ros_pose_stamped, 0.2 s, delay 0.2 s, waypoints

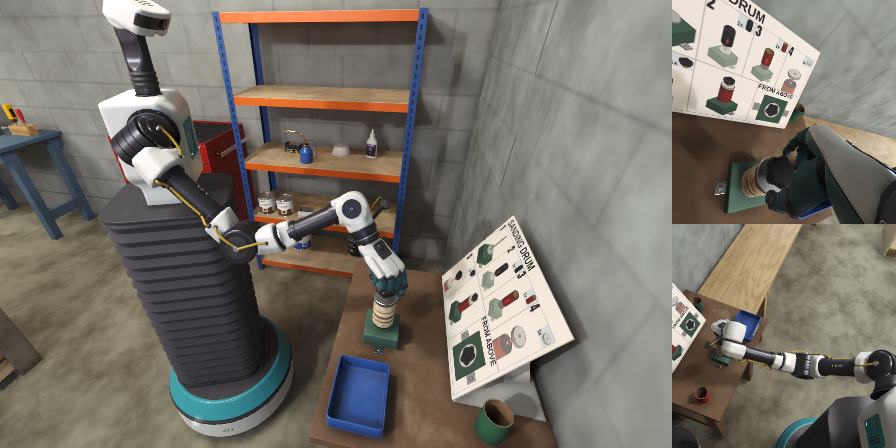R 565 -449 171, 1 1 -100, 59 -81 -1, 36, tips 15 12 124, 15 82 125, 6 44 74, -10 41 66, -21 39 60. Base. Camera 355 -982 717, 13 83 -54, 99 -16 -1
pose: {position: {x: 0.5648, y: -0.4489, z: 0.1707}, orientation: {x: -0.951, y: -0.309, z: -0.005, w: 0.005}}
gripper: {position: 0.0362}
thumb: {thumb_x: 0.0154, thumb_y: 0.0116, thumb_z: 0.1243}
index: {index_x: 0.0151, index_y: 0.0819, index_z: 0.1253}
middle: {middle_x: 0.0065, middle_y: 0.0438, middle_z: 0.0744}
ring: {ring_x: -0.0100, ring_y: 0.0405, ring_z: 0.0658}
little: {little_x: -0.0214, little_y: 0.0389, little_z: 0.0597}
base: {forward: 0.0000, left: 0.0000, turn_left: 0.000}

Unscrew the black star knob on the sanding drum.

pose: {position: {x: 0.5646, y: -0.4483, z: 0.1697}, orientation: {x: -0.995, y: 0.098, z: 0.004, w: 0.002}}
gripper: {position: 0.0231}
thumb: {thumb_x: 0.0154, thumb_y: 0.0191, thumb_z: 0.1243}
index: {index_x: 0.0151, index_y: 0.0744, index_z: 0.1253}
ring: {ring_x: -0.0101, ring_y: 0.0404, ring_z: 0.0657}
little: {little_x: -0.0207, little_y: 0.0390, little_z: 0.0592}
base: {forward: -0.0001, left: -0.0002, turn_left: 0.001}
